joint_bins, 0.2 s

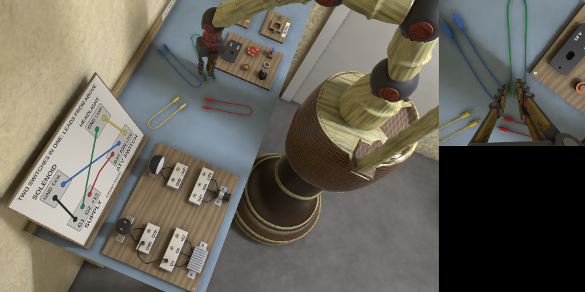R joints 3 15 72 56 0 37 -134, 595 -30 941, -1 0 -100, -75 -66 1, 21. Torso joints 413. Base. Camera 368 780 2127, 3 -41 -91, -90 -40 15

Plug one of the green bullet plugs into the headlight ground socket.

128 134 128 125 128 124 128 40 128 128 128 128
